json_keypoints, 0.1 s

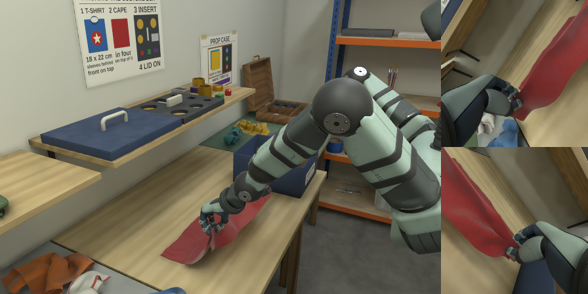R 526 -126 127, 5 1 -100, 100 5 5, 0, tips 13 35 103, 17 48 105, 3 48 104, -11 45 103. L 530 217 148, 5 -1 -100, -99 16 -6, 0, tips 14 -37 102, 18 -49 104, 3 -49 104, -11 -45 102. Base. Camera 161 860 693, 45 -81 -39, -88 -48 0
{"right": {"points": [520.7, -126.8, 246.7, 516.1, -126.3, 126.4, 536.2, -125.4, 127.3], "thumb": [12.9, 35.2, 102.8], "index": [17.1, 47.9, 105.1], "middle": [3.0, 47.9, 104.2], "ring": [-11.0, 44.8, 102.5]}, "left": {"points": [523.2, 218.4, 267.7, 519.8, 218.6, 147.3, 539.5, 215.3, 148.4], "thumb": [13.8, -37.3, 102.0], "index": [17.6, -49.2, 104.5], "middle": [3.2, -48.7, 104.1], "ring": [-10.7, -45.3, 102.4]}, "base": [0.0, 0.0, 0.000]}

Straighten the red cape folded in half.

{"right": {"points": [508.3, -133.2, 270.0, 506.0, -133.1, 149.6, 525.9, -132.3, 150.9], "thumb": [13.9, 47.2, 97.8], "index": [16.8, 38.0, 101.1], "middle": [3.2, 45.4, 103.0], "ring": [-10.8, 43.9, 102.2]}, "left": {"points": [508.5, 212.1, 291.9, 507.4, 211.9, 171.5, 527.1, 209.2, 173.0], "thumb": [14.3, -45.9, 98.4], "index": [16.9, -41.9, 101.9], "middle": [3.5, -46.6, 103.0], "ring": [-10.7, -45.7, 102.4]}, "base": [-0.1, 0.1, 0.000]}
